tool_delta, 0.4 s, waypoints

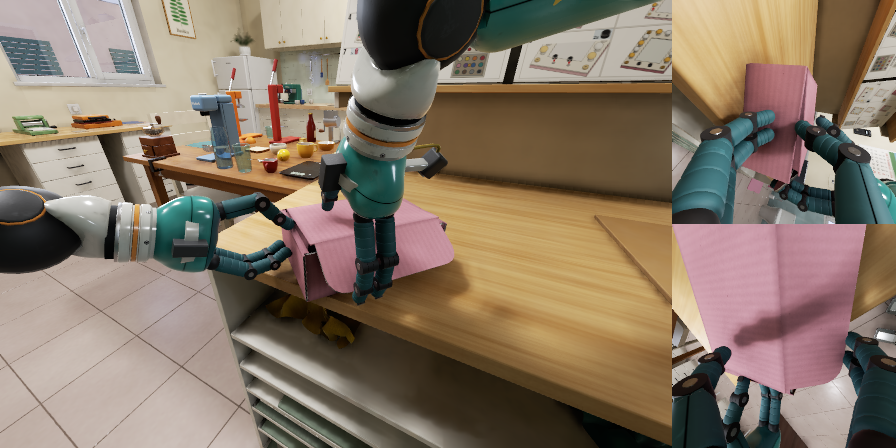R 13 170 276, -15 91 39, 35 42 -84, 124, tips 0 -69 146, 12 72 145, -12 72 146. L -79 184 307, 77 35 53, 29 -94 20, 22, tips 0 21 146, 12 -18 147, -12 -18 147. Base. Head -13 28. Camera 1068, 0 47 88, 100 0 0

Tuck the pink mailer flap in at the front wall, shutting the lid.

R501462482484500500487t500500500i500494503m500495501 L499491502502499500484t500482494i500500500m500500500 B500500500 E500500
